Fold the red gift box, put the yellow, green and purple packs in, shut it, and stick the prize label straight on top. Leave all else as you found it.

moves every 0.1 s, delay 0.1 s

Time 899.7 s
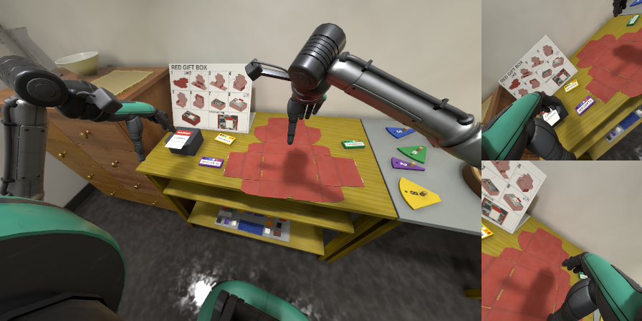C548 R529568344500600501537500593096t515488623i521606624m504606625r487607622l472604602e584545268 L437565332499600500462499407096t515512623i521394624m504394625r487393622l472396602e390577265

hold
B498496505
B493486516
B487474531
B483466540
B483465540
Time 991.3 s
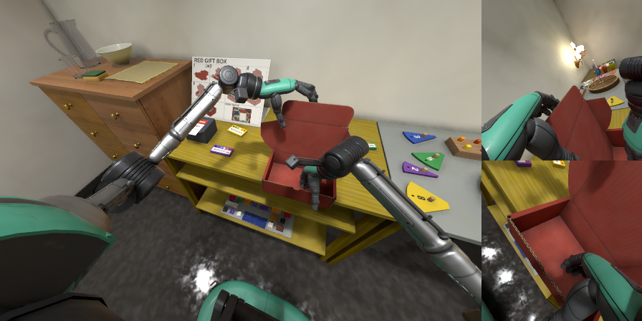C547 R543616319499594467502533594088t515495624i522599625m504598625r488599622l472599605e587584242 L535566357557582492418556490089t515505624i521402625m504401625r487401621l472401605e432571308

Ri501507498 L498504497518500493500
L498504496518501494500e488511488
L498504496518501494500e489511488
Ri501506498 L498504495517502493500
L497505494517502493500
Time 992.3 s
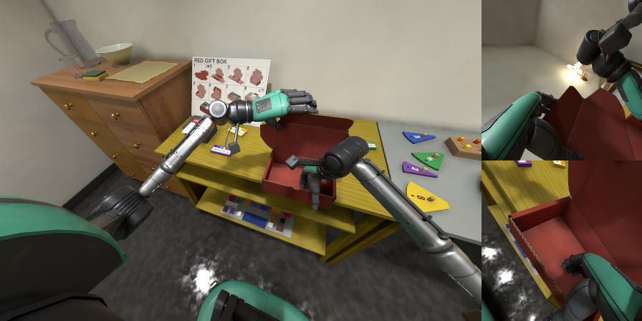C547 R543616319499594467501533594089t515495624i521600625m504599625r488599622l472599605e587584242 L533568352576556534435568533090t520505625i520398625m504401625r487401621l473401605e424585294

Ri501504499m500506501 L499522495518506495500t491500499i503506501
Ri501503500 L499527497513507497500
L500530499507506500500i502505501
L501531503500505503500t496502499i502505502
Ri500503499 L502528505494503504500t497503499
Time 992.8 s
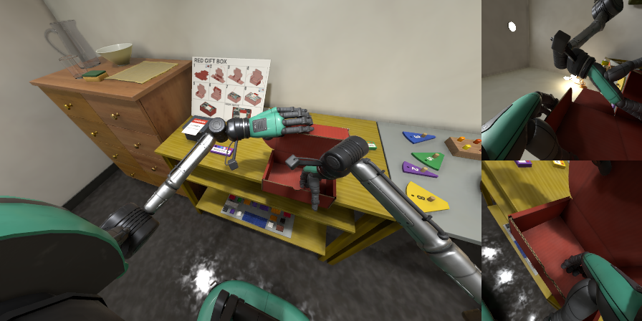C547 R543616319499594467501533594089t515495624i521600626m504598625r488599622l472599605e587584242 L532577349581544538442562553087t512503624i520400625m504401625r487401621l473401605e426592286

L503520505493502504500t498503499i503507502
Ri500503499 L503510504t499503500
L501497502503501500500t500503500
Ri500502499 L500485500508500498500i502507501m500501500e497498501
Rm500507500 L500476500501498499500t499502499e492494505
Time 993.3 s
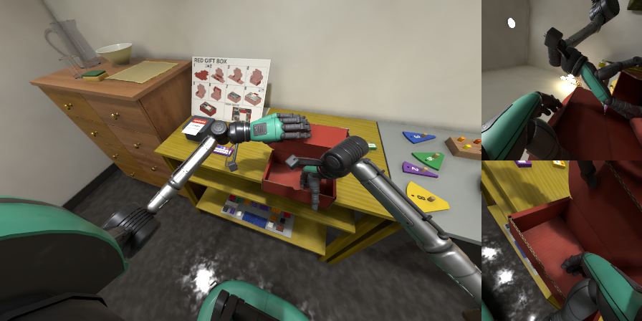C547 R543616319499594467501533594088t515495624i521599625m504598625r488599622l472599605e587584242 L532581349581546535442563551090t514506624i522401626m504401625r487401621l472401605e427592286

L497473501491496502500e487488510
L489480502484495504500t500499500e480485510
Ri500502500m500508501 L481488502483494506500t502499501i499502501e475484506
L475494503483493506500t502498501i499500500e472484502
Rm500509500 L473496503483492506500i499498500
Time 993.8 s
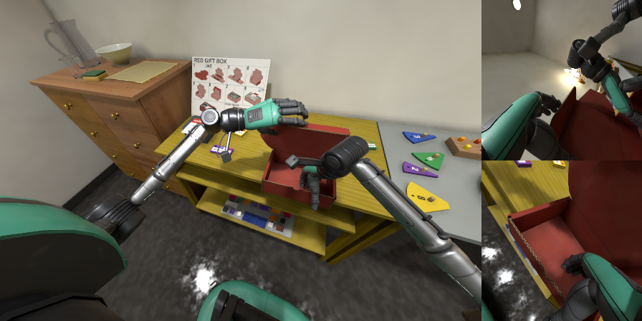C547 R543616319499594467501533594088t515495624i521599625m504597625r488599622l472599605e587584242 L527571349575557533434567534087t514506624i522406627m504402625r487401621l473401605e419586289

Ri500502500m500509500 L472497503483493506500i499496499
L473497503483493507500
Rm500509500 L473497503483493507500
Ri500501499 L473497503483493507500
Rm500510500 L473498504483493507500
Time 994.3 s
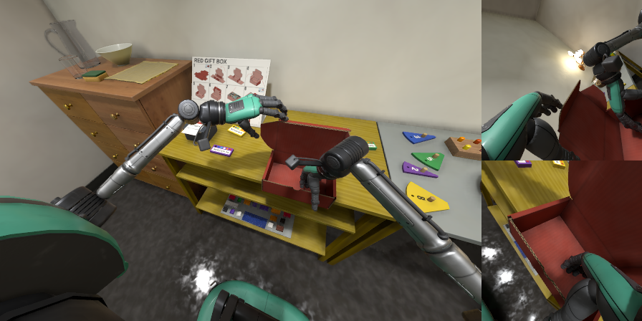C547 R543616319499594467501533594088t515495624i521599626m504598625r488599622l472599605e587584242 L512570349564574523424564505088t515505625i521402626m504402625r487401621l473401605e405577289

L473500506484493507500
L471505512487495507500
L469513518491497507500
L468522525494500508500
Ri499500500m500511500 L469529530497502508500
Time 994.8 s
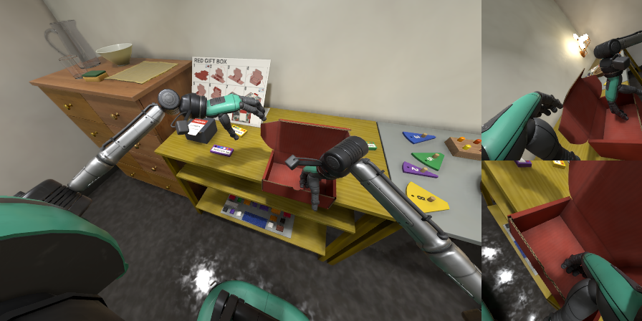C547 R543616319500594467502533594088t515495624i521599625m504598625r488599622l472599605e587584242 L497573354553584511417554485088t515505625i521402626m504402625r487401621l473401605e397568289

L479533534498502508500
L491535534499501507500
Ri500500501 L507533530499500506500
L519529522500500504500
L528519507501500500500
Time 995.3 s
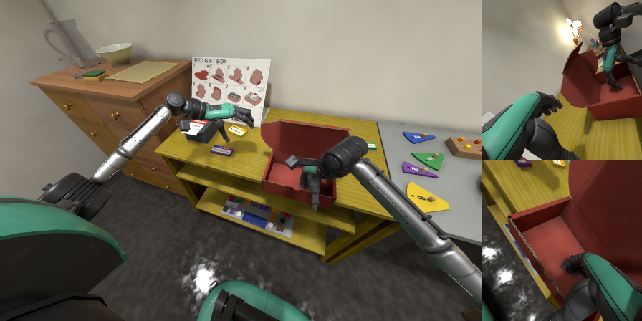C547 R543616319500594467502533594088t515495624i521599625m504598625r488599622l472599605e587584242 L491589369543590506411544486088t515505625i521402626m504402625r487401621l472401605e405571294

Rm500512499 L528511492501499496500e506509497
Ri499500500 L518505478501496495500
L505503471501494496500
L499503466501493497500
Ri500499499 L502503465501492498500i501497499
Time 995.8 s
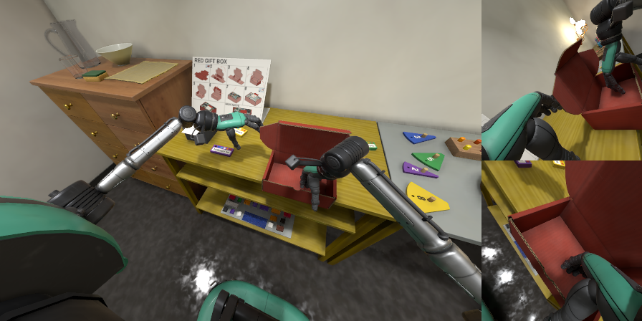C547 R543616319499594467502533594088t515495624i520599626m503598625r488599622l472599605e587584242 L499593362547587511415549481086t515505625i520404626m504402625r487401621l472401605e405574292

Rm501512499 L511502465500488499500i502496499
L520500466500485499500i502495499
Rm501511500 L527499469499485500500
L531499475499486501500
L532499482499486502500i502496499
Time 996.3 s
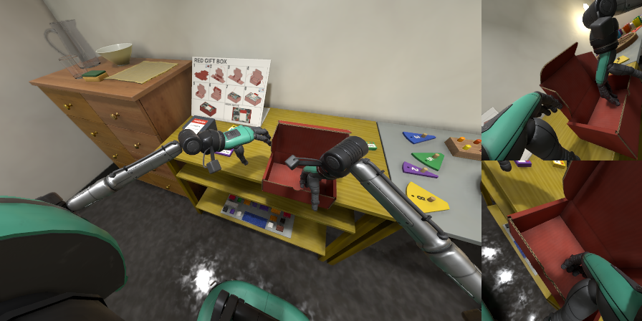C547 R543616319500594467502533594089t515495624i521598625m504600624r488599622l472599605e587584242 L506594346544587521421549462087t515505625i520402626m504402625r487401621l472401605e394571282

L529499488499487502500
Rm500510501 L518499495499491501500
L505499499499496501500i502498500
L488498501498501504500
Rm500509501 L476496500496504507500
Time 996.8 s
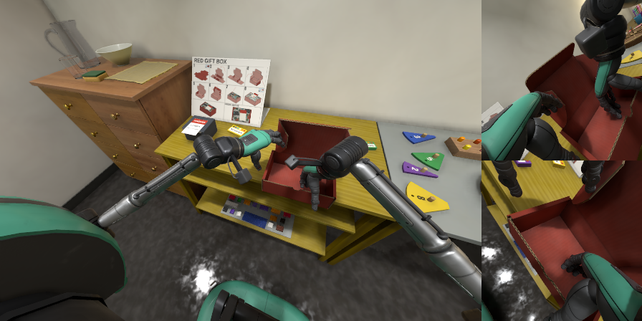C547 R543616319500594467502533594089t515495624i521598625m504600625r488599622l472599605e587584242 L513593342538589526427546449089t515505625i522400625m504402625r487401621l473401605e405584279

L467495498494505509500i500499500
Rm500509501 L464496494494503509500i499500500
L461496488494500508500
L462497484495498507500i499502500
Rm499509501 L475498488
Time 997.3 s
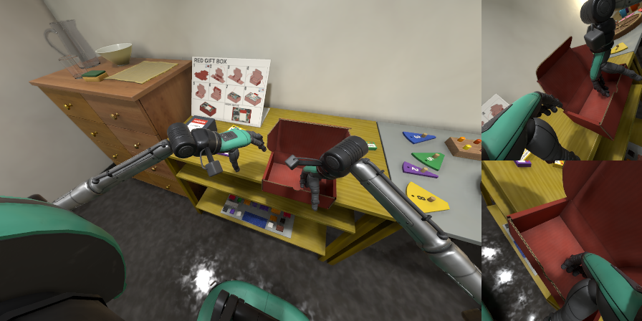C547 R543616319500594467502533594088t515495624i521598625m504599625r488599622l472599605e587584242 L496591337526595517420531449089t515504625i522400625m504402625r487401621l473401605e391569280

hold
L499501501499500501500
hold
hold
R506510507 L506500510499499501500
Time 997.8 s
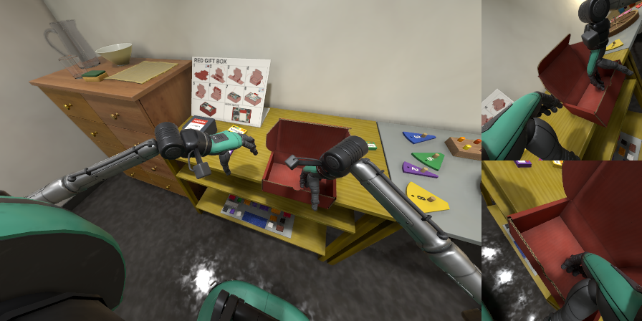C547 R543616319500594467502533594088t515495624i521598625m504599625r488599622l472599605e587584242 L491591335523596515419528448088t515505625i521401625m504402625r487401621l473401605e385561277

R510510517 L511499519499498501500
R514510525 L514499525499497502500
R515510528i500504500m498516499 L514500525499497502500
R515510528i500506500m498518499 L514500525499497502500
R515510528t499504501i500507500m498518499 L513500525499497502500
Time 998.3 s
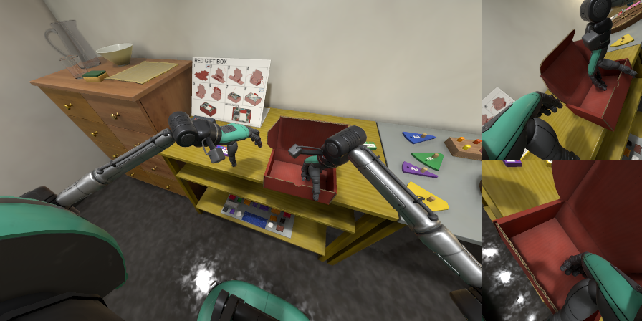C547 R547616329499594466501534594087t516491624i521593626m505593626r488599622l472599605e585581248 L496590344520597515421525444088t515505625i521401625m504402625r487401621l473401605e393568284

R515510529t499505501i500509498m498519498 L512500525498497502500
R515510528t499506501i499508498m498518498 L510501526498497502500
R515510528t499507501i499508498 L506501528497496503500
R515510527t498507501 L503501528496494505500
R515511527 L502501528496494505500
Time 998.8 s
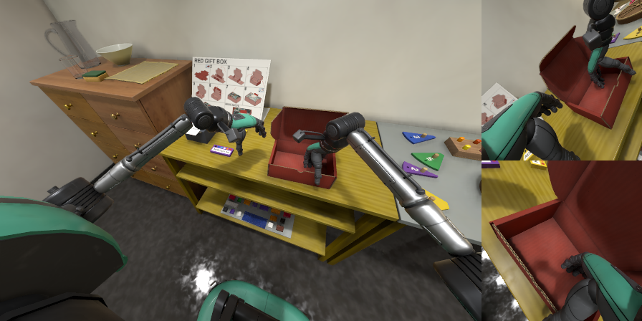C547 R553616343500594466501534594091t516494624i521601625m504600625r488599622l472599605e581576256 L500590356515598512423519439088t515505625i521401625m504402625r487401621l473401605e405573293

R514508526i500502499 L501501528496494505500
R511492518t497505501i500500499m498513499 L500502528495494505500
R506474508m498512499 L499501527496494505500
R503460502t498501501i500497501m499504500e505480510 L500501517497496504500
R502454499t501497500i500497501m501490501
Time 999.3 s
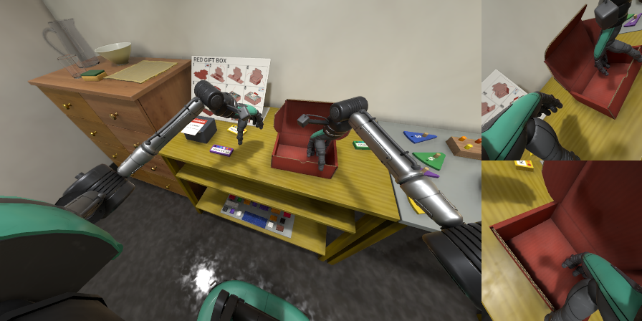C548 R556609350499593464501536593093t514499625i521602624m502612624r488599622l472599605e576568262 L499590368506600505429507430088t515505625i521401625m504402625r487401621l472401605e414572299

R507461494501498500500i500497501m502487501
R512469490504496501500 L499500499
R522480484508493501500t501499499m501495500
R528487479512490502500
R533494474514488502500
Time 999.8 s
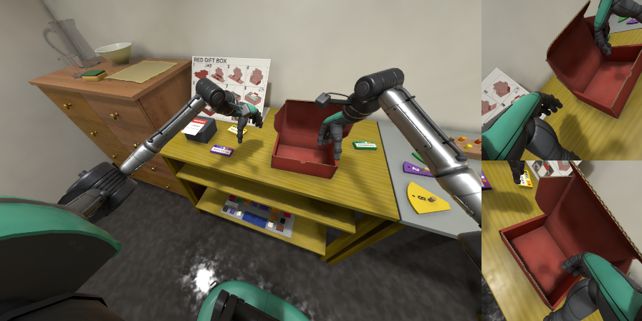C548 R562594347501595469496531595088t515496625i521599625m504599625r488599622l472599605e584565261 L499590369505600505429507430088t515505625i521401625m504402625r487401621l473401605e416571301

R536497472514488502500t500499500
R538497472514488502500
R540496473514489502500
R544495475512489503500
R547495476509490504500
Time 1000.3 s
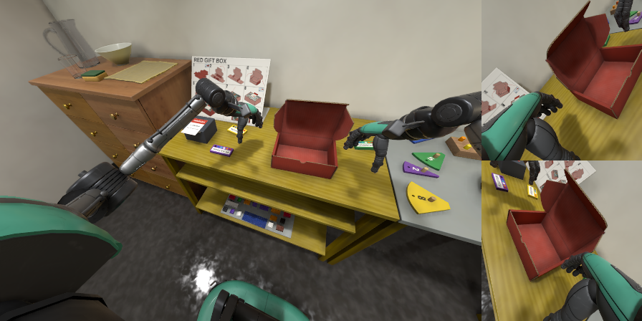C548 R582591334502600497474503597089t515495624i521599625m504599625r488599622l472599605e600572238 L499590369505600505429507430088t515505625i521401625m504402625r487401621l473401605e416571301

R550493477508490504500
R552492478507490504500
R553491479508490503500
R553491479508491503500
R553491478507491503500
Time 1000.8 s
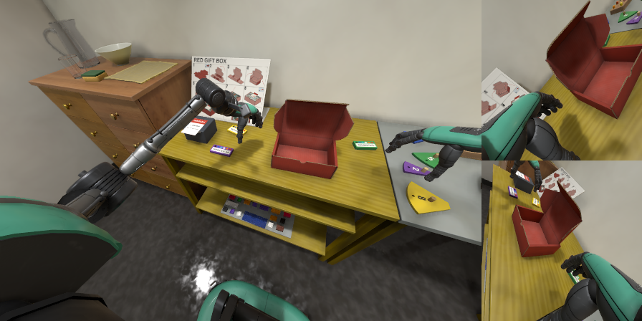C548 R607588323495599511457487590089t515495624i521599625m504599625r488599622l472599605e609571221 L499590369505600505429507430088t515505625i521401625m504402625r487401621l473401605e416571301

R549491480507491503500
R532494487505493502500
hold
hold
hold
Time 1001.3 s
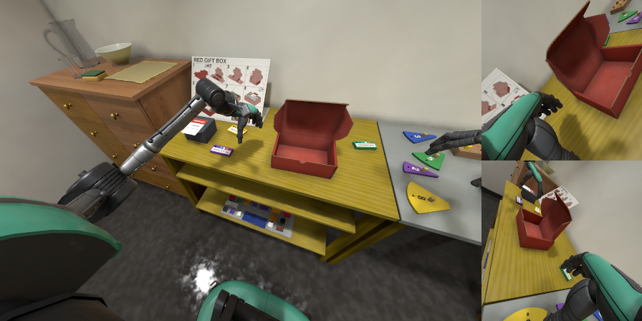C548 R623585317489598519449478583089t515495624i521599625m504599625r488599622l472599605e611568217 L499590369505600505429507430088t515505625i521401625m504402625r487401621l473401605e416571301

hold
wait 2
R500499499 L500499499
L500498498
hold
R500500499
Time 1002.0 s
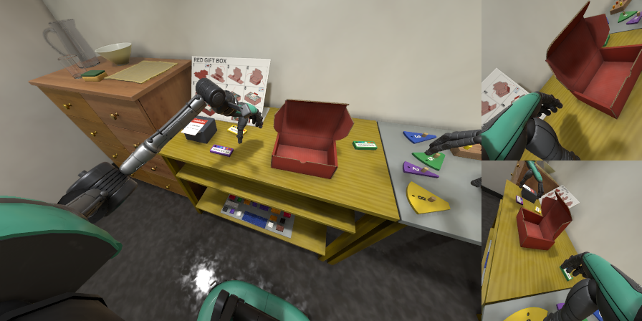C548 R623584317489598519449479583089t515495624i521599625m504599625r488599622l472599605e611568217 L499589368505600505429507430088t515505625i521401625m504402625r487401621l473401605e416571301

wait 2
B501501500
B506509500
B515521499
B524533499
B530541499
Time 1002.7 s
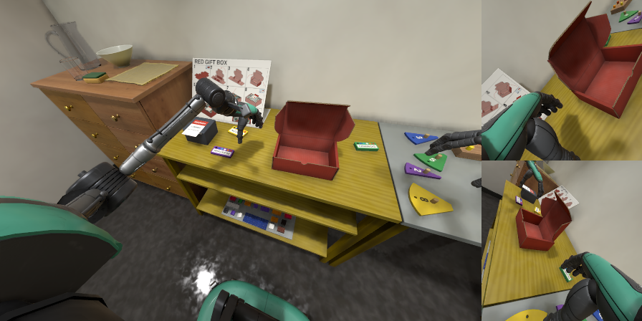C547 R623585317489598519449478583089t515495624i521599625m504599625r488599622l472599605e610568218 L499589369504600505429507430088t515505625i521401625m504402625r487401621l473401605e415572303

R497501504499500500500 B532545499
B531544498
B526537498
B519526499
L501498498501500500500 B509513500
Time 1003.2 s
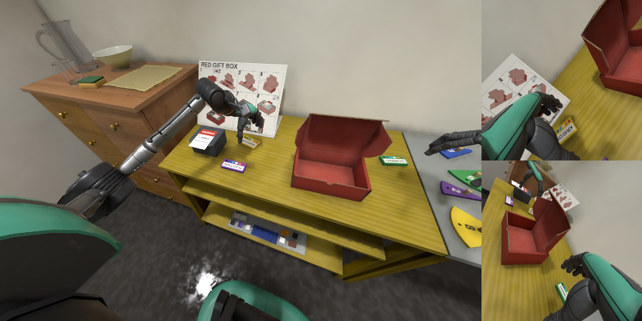C548 R623585317489598518449479583089t515495624i521599625m504599625r488599622l472599605e612568216 L499590368505600504429506430088t515505625i521401625m504402625r487401621l472401605e416571300

hold
hold
hold
hold
R499500502
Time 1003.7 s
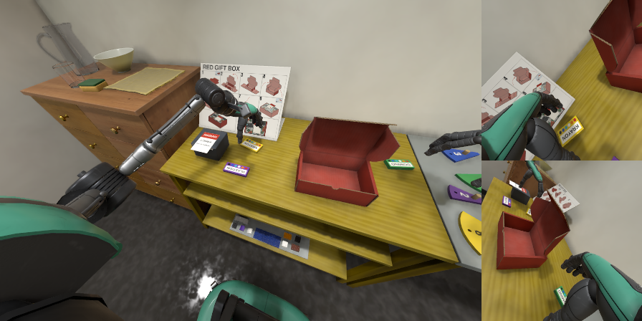C547 R623585317489598519449478583089t515495624i521599625m504599625r488599622l472599605e611568218 L499589369505600505429507430088t515505625i521401625m504402625r487401621l473401605e415572302

hold
hold
hold
hold
hold
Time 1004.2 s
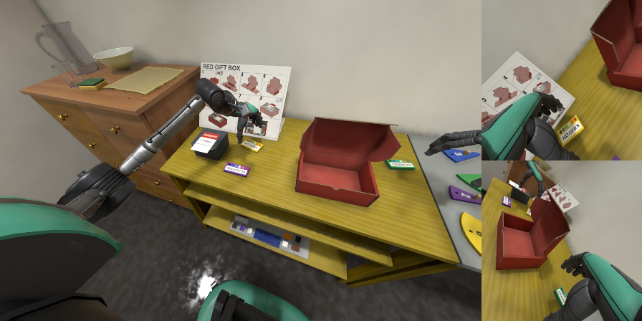C548 R623585317489598518449479583089t515495624i521599625m504599625r488599622l472599605e611568217 L499589368505600505429507430088t515505625i521401625m504402625r487401621l473401605e415571301

L503506517499496501500i500501500l500501501
L507512533498492502500
L508518539497490502500l499500500
L507520533497491502500l500499500
L504524522499494502500
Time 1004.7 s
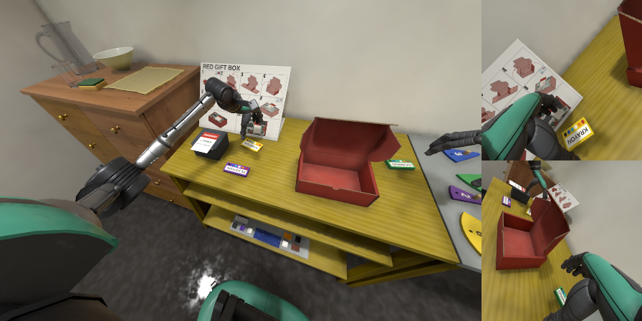C548 R623585317489598518449479583089t515495624i521599625m504599625r488599622l472599605e611568217 L501594380502600502437503423087t515505625i521402625m504402625r487401621l472402606e423571305

L502527512
L500530505
L500529501
L500519500
L500508499
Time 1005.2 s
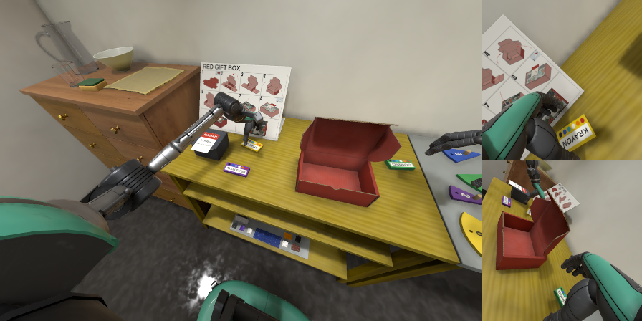C548 R623585317489598518449479583089t515495624i521599625m504599625r488599622l472599605e611568217 L502608385501600501439501420087t515505625i521402625m504402625r487401621l473403606e429574305

hold
hold
L499499500
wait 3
L499499500
hold
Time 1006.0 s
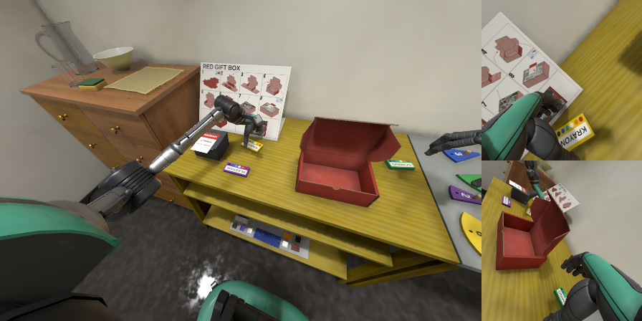C548 R623585317489598518449479583089t515495624i521599625m504599625r488599622l472599605e611568217 L502609385501600502440502420087t515505625i521402625m504402625r487401621l473403606e429575304

hold
hold
L500510501t500495500i500506500m500505500r500506500l500505502
L499520501t500490500m500511500
L499524501t500490500i500505500r500506500l499505502
L499520501t500497500i500506500m500505500r500506500l499502501
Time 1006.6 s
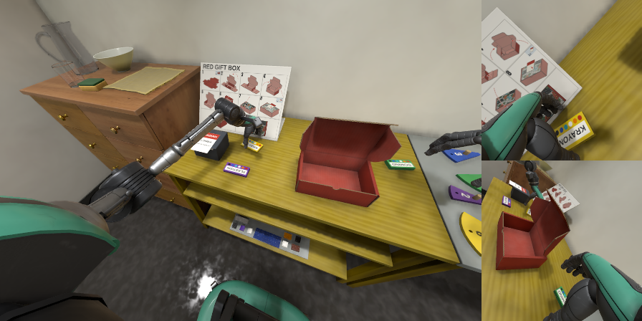C548 R623585317489598518449479583089t515495624i521599625m504599625r488599622l472599605e611568217 L502611385501600502440502420082t515502625i521406625m504404625r487404621l473406608e429575304

L500518500i500501500m500500499
L500516499t500496500i500504500m500502500
L500510499t500500499i500502500m500501500
Lt500498500
Lt500489500i500506500m500503500
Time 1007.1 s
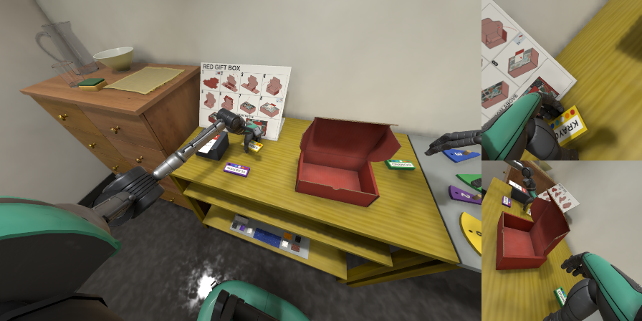C547 R623584317489598518449479583089t515495624i521599625m504599625r488599622l472599605e611568217 L502620385501600502440502420068t515496624i521412625m504413625r487412621l472410609e430578303

Lt500498500i499500500m500499500
Lt500498500i500499500m500499500
L500502500t500494500i500504500m500505500r500505500l500504500
L500500500i500505500m500505500
L500499500i500505500m500505500r500505500l500504500
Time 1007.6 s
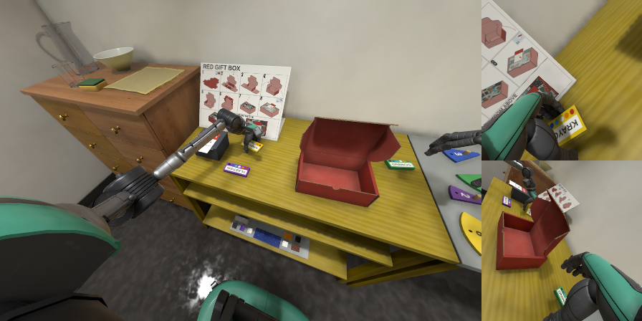C547 R623585317489598518449479583089t515495624i521599625m504599625r488599622l472599605e611568217 L502620385501600501440501420066t515495624i521415625m504414625r487413621l473412609e430577303

Lt500494500i500505500m500505500r500505500l500504500
Lt500495500i500505500m500505500r500505500l500505500
Lt500495500i500505500m500505500r500505500
Lt500495500i500505500m500505500r500505500l500504500
Lt501500500i500501500m500502500r500505500l500504500
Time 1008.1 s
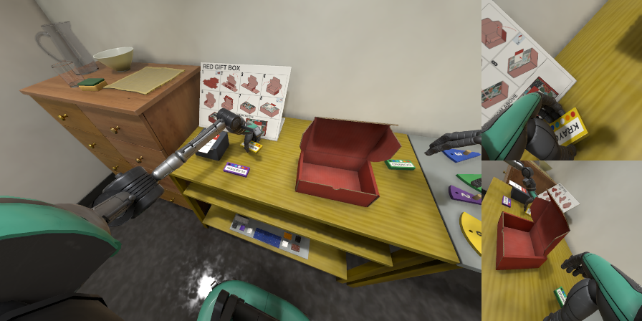C548 R623585317489598518449479583089t515495624i521599625m504599625r488599622l472599605e611568217 L502620385501600501440502420052t515489624i521422625m504422625r487420621l473419609e430578302

Lt501495500i500502500r500506500l500506500
L500499500t501489499i500504499r500501500
L500496500t500484498i500506499m500502499
L500491500r500501500
L500482500i500508499m500505499l500502500
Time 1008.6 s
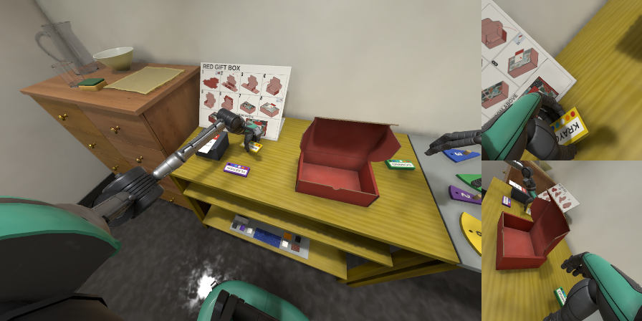C548 R623585317489598518449479583089t515495624i521599625m504599625r488599622l472599605e611568217 L502620385501600501440502420049t516487624i521424625m504423625r487424622l473426609e430577302

L500472500
L500464500
L500459501t499486499
L500466501
L500482500
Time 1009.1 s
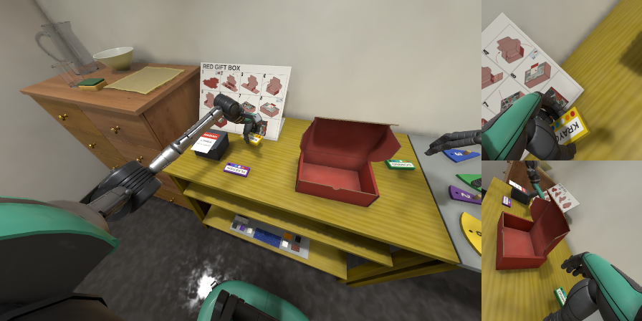C548 R623585317489598518449479583089t515495624i521599625m504599625r488599622l472599605e611568217 L502608385501600502439502420048t516487624i521424625m504424625r487424622l473428609e429574305

L500496499
hold
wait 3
L501500500
hold
hold
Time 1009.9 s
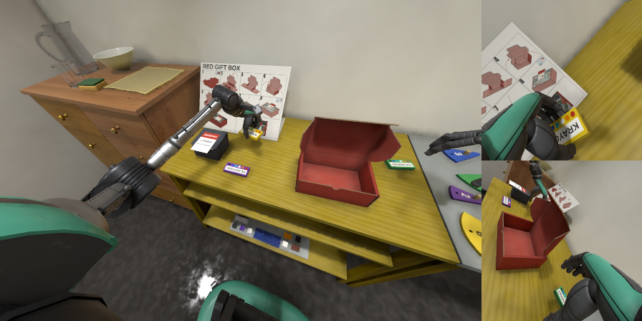C548 R623585317489598518449479583089t515495624i521599625m504599625r488599622l472599605e611568217 L502601385501600502440502420048t515487624i521424625m504424625r487424622l473428609e429573306

hold
L505489487500499500500
L510480474e492499499
L516481460500497500500e491502495
L519492452499495500500e494508492
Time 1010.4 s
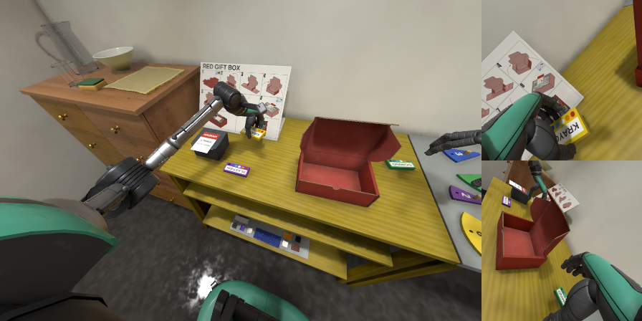C548 R623585317489598518449479583089t515495624i521599625m504599625r488599622l472599605e611568217 L504597379501600502440502420048t515487624i521424625m504424625r487424622l473428609e428572305

L521498447499494499500
L522501446499494500500
L522499446499494500500
L522499446499493500500
L522500446499493500500
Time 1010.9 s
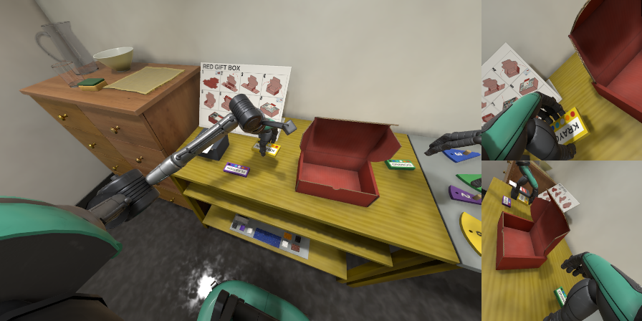C548 R623585317489598518449479583089t515495624i521599625m504599625r488599622l472599605e611568217 L514596355501600502449502414048t515487624i521424625m504424625r487424622l473428609e427578301

L524500447500494500500
L527500452500495500500
L531500459499496500500e531507499
L537501469499500500500t498486498r501503499
L542501477500504501500
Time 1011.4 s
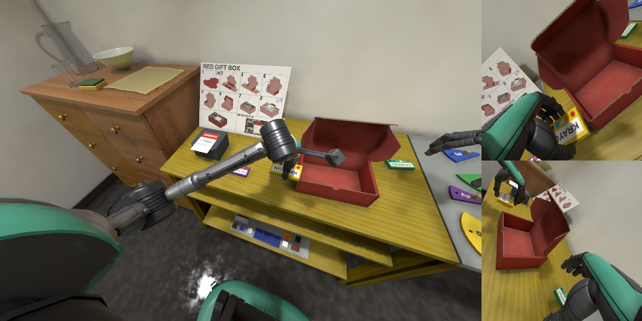C548 R623585317489598518449479583089t515495624i521599625m504599625r488599622l472599605e611568217 L528596329501600502459502409048t515487624i521424625m504424625r487424622l473428609e438584298

L546501485500507500500
L549500490500507500500
L548501497500505500500
L544502503
L538502511500495499500t501485498r500502500
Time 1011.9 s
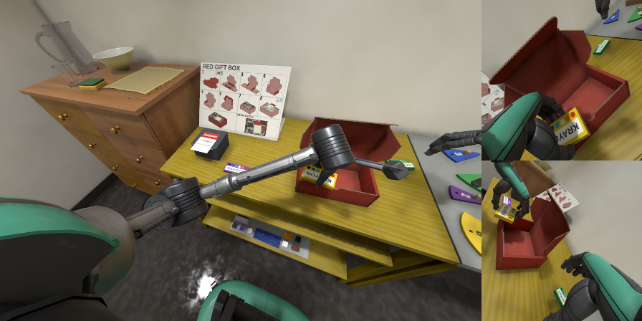C548 R623585317489598518449479583089t515495624i521599625m504599625r488599622l472599605e611568217 L551597324500600501450501413048t514488624i521424625m504424625r488424621l473428609e458583298

L534502518500489499500
L529503522500485499500e533482501
L525505522500486499500e527476506
L516511517501490499500e514481508
L507519510e502490507
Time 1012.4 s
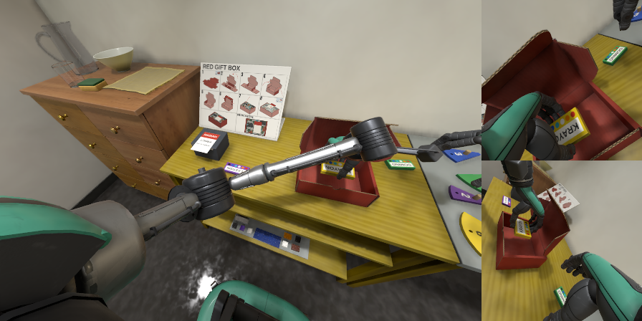C548 R623585317489598518449479583089t515495624i521599625m504599625r488599622l472599605e611568217 L567599332500600501467501405048t514487624i521424625m504424625r488423622l473428609e475575299

L500528504500499500500e496501502
L499530502e495507497
L499530500e496509495
L499528500
L499522500
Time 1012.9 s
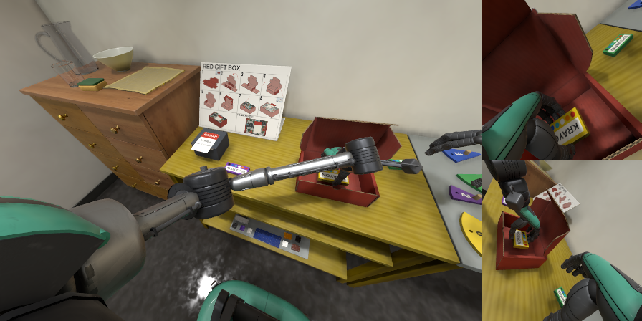C548 R623585317489598518449479583089t515495624i521599625m504599625r488599622l472599605e611568217 L568613334500600501469501405048t514487624i521424625m504424625r488423622l473428609e475574299

L500517500
L500509499
hold
hold
hold
R504504512498507499500t500505500i500495500m500495500r500495500l500497501 Lt500493500i500503500m500502500r500501500
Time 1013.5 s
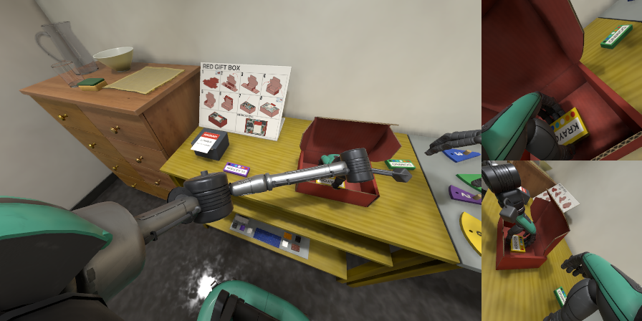C548 R623584317489598518449479583089t515495624i521599625m504599625r488599622l472599605e611568217 L568619334500600501469502405048t514487624i521424625m504424625r488423622l473428609e475577297

R508508524496514499500 Lt500499500i500501500m500501500r500501500
R510509532495518499500t500505500i500495500m500495500r500495500l500496502 Lt500501500i500499500m500499500r500499500l500499500
R510509532495518499500t500505500i500495500m500495500r500496500l500496502 Lt500501500i500498500m500498500r500498500l500498500
R510509532495518498500t500505500i500498500m500498500 L500498500t500502500i500497500m500497500r500497500l500497500
R510510532495518498500t500513500i500494500m500496500r500498500 L500495500t500502500i500497500m500497500r500497500l500496500
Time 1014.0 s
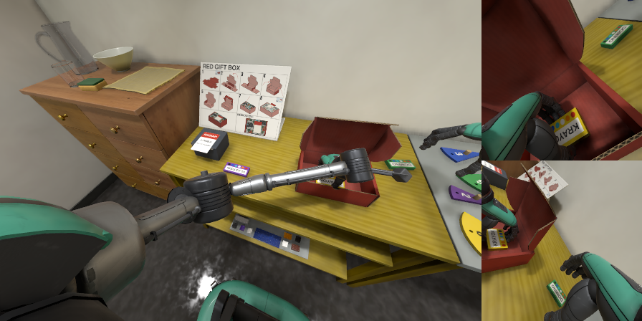C548 R627588327493599513468485593076t515501624i521592625m504592625r488593622l472595607e610567225 L568619334500600501469502405052t514489624i521423626m504422626r488422622l473427609e475577297

R510509532495518498500t500503500i500499500m500499500 L500487499t500507500i500491500m500491500r500491500l500487500
R510510532495519498500t500498500 L499479499t501510500i500487500m500488500r500487500l500482498
R510511531495519498500 L499469498t501507500
R509514528495517498500 L498464497
R507519521497512498500 L494465493500502500500
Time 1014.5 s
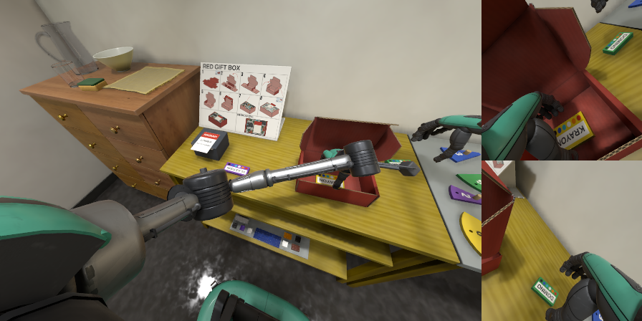C548 R632594343498600505498495600069t515505625i521590625m504590625r488591622l472592608e605563240 L568611334501600502469502405074t515498624i521410626m504410626r488409622l473408608e475575299

R505525513498507498500 L488469488500505500500e488495509
R503531506 L479478480500510500500t500499500e476502510
R501531502 L471484475500514500500
R499523500 L463491477500515500500
L459491484500513500500
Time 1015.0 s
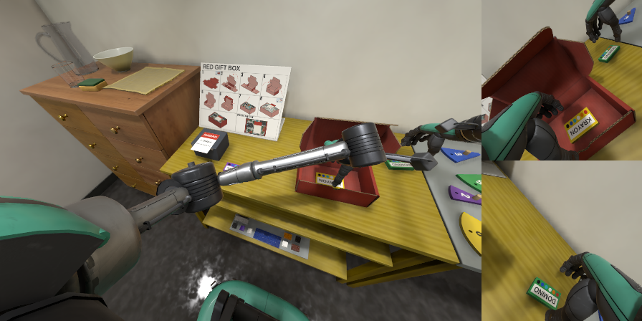C548 R634607349500600501510499600070t515504624i521590625m504590625r488591622l472592608e600562248 L560598326501600502458502409075t515498624i521408626m504409626r488408622l473407607e466575303

R500500500 L455493494501511499500
L452493502501510499500
L450493507501509499500e442497502
L450492508502509499500e441492500
L450492509502509499500
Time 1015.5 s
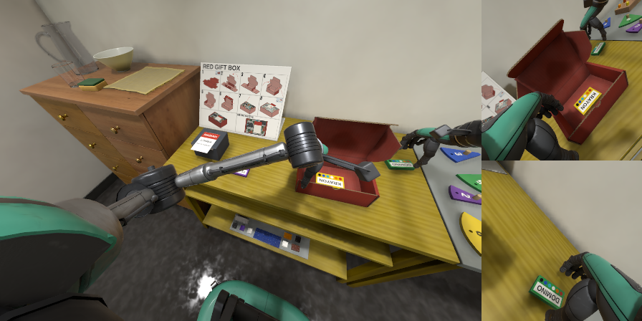C548 R634609349500600501510499600070t515504624i521590625m504590625r488591622l472592608e600563248 L538593324504600504441505419075t515498624i521408626m504409626r488408622l473407607e441577304

L450492509502509499500
L450493509502509498500
L453493508501508498500
L470495505501505499500
L488497502
